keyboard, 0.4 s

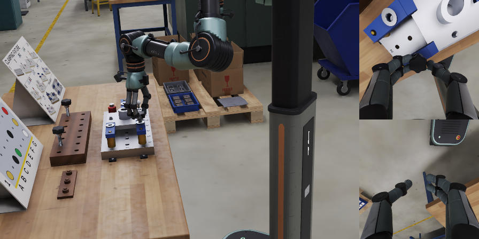R 134 529 2233, 0 100 0, -47 0 -88, 28, tips 0 -23 145, 12 22 146, -12 22 146. L -170 605 1601, -1 100 -2, 48 2 88, 29, tips 0 24 145, 12 -22 146, -12 -22 146. Base. Camera 692, -2 37 93, 100 6 0

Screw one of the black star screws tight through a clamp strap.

L> d1 f1 s1 e34 x15
